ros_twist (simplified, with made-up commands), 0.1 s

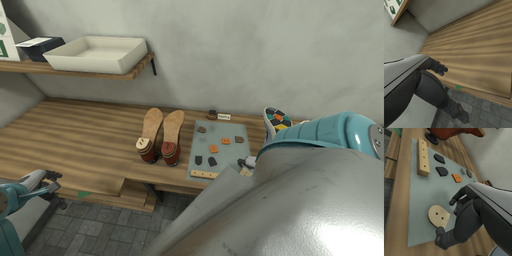R 108 -412 25, 0 0 -100, 100 2 0, 38, tips 15 10 113, 15 83 114, 6 44 74. L 482 184 187, 0 0 -100, -100 0 0, 96, tips 15 12 123, 21 -106 124, 4 -106 125. Base. Head -42 49. Camera 109 -52 629, 48 -44 -76, -67 -74 0

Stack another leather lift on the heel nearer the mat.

right_twist: {linear: {x: -0.001, y: 0.000, z: -0.050}, angular: {x: 0.00, y: 0.00, z: 0.00}}
right_gripper: {position: 0.039}
right_thumb: {thumb_x: 0.000, thumb_y: 0.000, thumb_z: 0.000}
right_index: {index_x: 0.000, index_y: 0.000, index_z: 0.000}
right_middle: {middle_x: 0.000, middle_y: 0.000, middle_z: 0.000}
left_twist: {linear: {x: 0.000, y: 0.000, z: 0.000}, angular: {x: 0.00, y: 0.00, z: 0.00}}
left_gripper: {position: 0.096}
left_thumb: {thumb_x: 0.000, thumb_y: 0.000, thumb_z: 0.000}
left_index: {index_x: 0.000, index_y: 0.000, index_z: 0.000}
left_middle: {middle_x: 0.000, middle_y: 0.000, middle_z: 0.000}
cmd_vel: {linear: {x: 0.000, y: 0.000}, angular: {z: 0.00}}
head: {pan: 0.00, tilt: 0.00}
